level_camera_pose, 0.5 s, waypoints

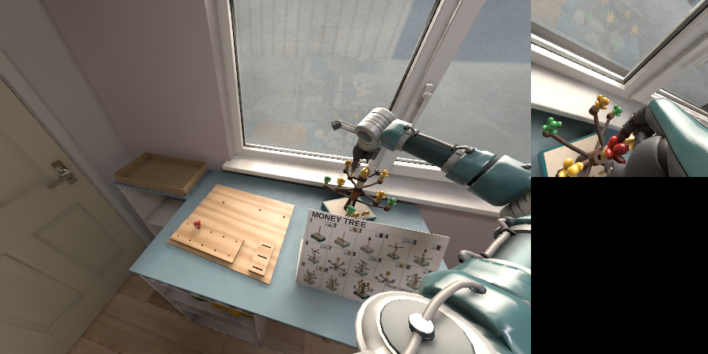R 335 392 536, 0 100 1, 58 -1 81, 11, tips 15 29 124, 15 65 125, 7 45 63, -10 43 56, -22 42 51. Base. Head -30 40. Camera 1619, 0 64 77, 100 0 0
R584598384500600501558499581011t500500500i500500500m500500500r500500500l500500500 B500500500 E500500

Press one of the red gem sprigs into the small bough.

R584599384500600501558499581000t500507499i501493499
